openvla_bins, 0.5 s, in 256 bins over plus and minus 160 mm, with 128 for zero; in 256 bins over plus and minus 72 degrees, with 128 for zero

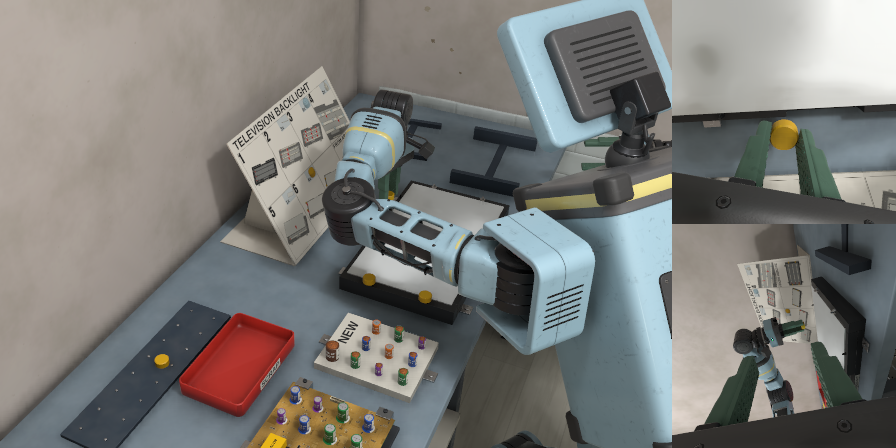R 570 -156 1699, -99 -2 16, 7 83 56, 50. L 118 -72 1689, 0 81 58, -67 43 -60, 25. Base. Camera 1025, 1 -81 -59

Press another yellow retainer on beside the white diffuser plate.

128 128 128 128 128 128 117 196 90 179 128 128 128 0 128 128 128
